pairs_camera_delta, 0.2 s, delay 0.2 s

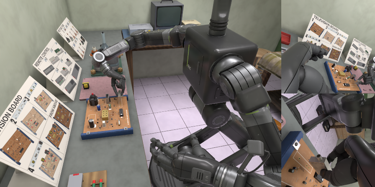R -121 -1 1013, 6 100 -3, 100 -6 5, 2, tips 15 36 125, 15 60 126, 7 44 66, -10 41 59, -22 40 54. L 93 131 501, -23 -34 91, 97 -8 22, 96, tips 15 12 123, 21 -106 124, 4 -106 125, -13 -107 122, -28 -104 102. Base. Camera 685, -1 -80 -60

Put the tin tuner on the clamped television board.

R: position x=+1 y=+17 z=+8 rotation rx=+0.0 ry=-3.2 rz=-2.4 grip=-2 thumb thumb_x=+1 thumb_y=+8 thumb_z=-3 index index_x=+1 index_y=-8 index_z=-2 middle middle_x=+0 middle_y=+0 middle_z=+0 ring ring_x=+0 ring_y=-1 ring_z=+1 little little_x=+0 little_y=+0 little_z=+0 | L: position x=+0 y=+0 z=+0 rotation rx=+0.1 ry=+0.0 rz=+0.0 thumb thumb_x=+0 thumb_y=+0 thumb_z=+0 index index_x=+0 index_y=+0 index_z=+0 middle middle_x=+0 middle_y=+0 middle_z=+0
